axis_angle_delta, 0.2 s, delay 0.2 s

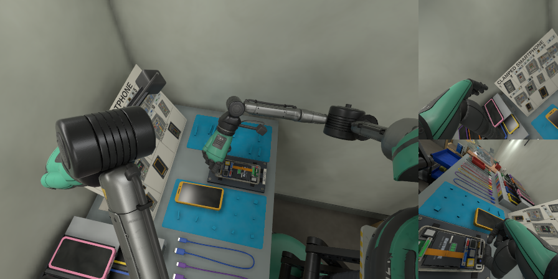R 477 -223 899, 0 2 -100, 19 98 2, 0, tips 18 37 106, 19 57 108, 6 44 74, -10 40 66, -21 39 60. L 603 40 1254, 0 0 -100, -100 0 0, 96, tips 15 12 123, 21 -106 124, 4 -106 125, -13 -107 122, -28 -104 102. Base. Camera 377 127 1617, 20 -51 -84, -94 -35 -1

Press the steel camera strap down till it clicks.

right position: -0.3 0.1 -0.3; rotation: -0.08 0.03 1.00 14.8; thumb: 0.0 0.0 0.0; middle: 0.0 0.0 -0.1; ring: 0.0 0.0 0.0; little: 0.0 0.0 0.0
left position: 0.0 0.0 0.0
base: 0.0 0.0 0.0
